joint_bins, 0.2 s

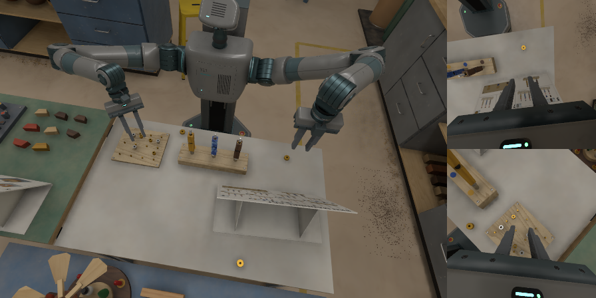R joints 110 66 -83 131 -78 83 31, 491 -266 925, 31 24 -92, 60 -80 -1, 36. L joints 147 48 -121 92 -54 103 39, 524 357 1086, 0 0 -100, -1 100 0, 36. Torso joints 484. Base. Camera 998 110 1756, -52 -2 -85, -15 99 7

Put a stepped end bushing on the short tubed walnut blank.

121 134 127 125 125 124 114 72 128 128 128 128 128 128 128 72 128 128 128 128
